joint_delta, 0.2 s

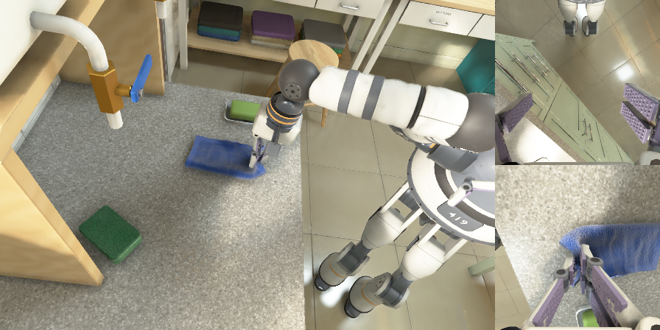R joints 155 -19 -70 104 51 -72 77, 356 -428 39, 6 -11 -99, 49 -86 13, 6. L joints 158 7 95 83 -43 -104 84, 281 -24 178, 0 0 -100, 0 100 0, 120. Torso joints 389. Camera 754 -220 613, -51 -30 -81, -65 74 14

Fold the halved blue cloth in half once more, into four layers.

R507538482421471458524494 L500499500499500500500500
